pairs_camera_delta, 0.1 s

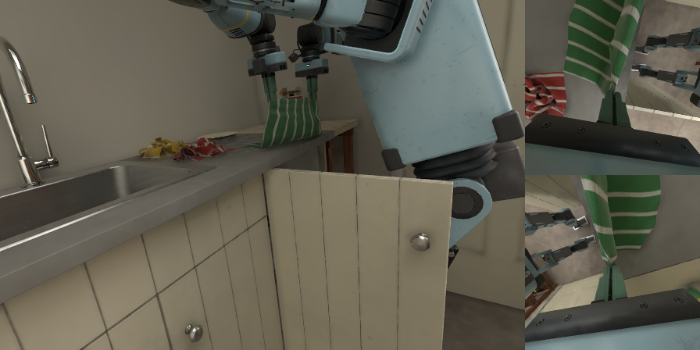R 185 -288 1003, 10 96 25, -75 -9 65, 3. L 29 -233 830, 18 93 33, 77 8 -64, 3. Base. Camera 1064, -12 -96 -26

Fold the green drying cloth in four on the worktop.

R: position x=+2 y=+13 z=+3 rotation rx=+0.2 ry=+1.4 rz=+0.4 grip=-3 | L: position x=-2 y=+11 z=+5 rotation rx=+0.0 ry=+1.3 rz=+0.8 grip=+3 | base forward=+0 left=+0 turn_left=+0.0
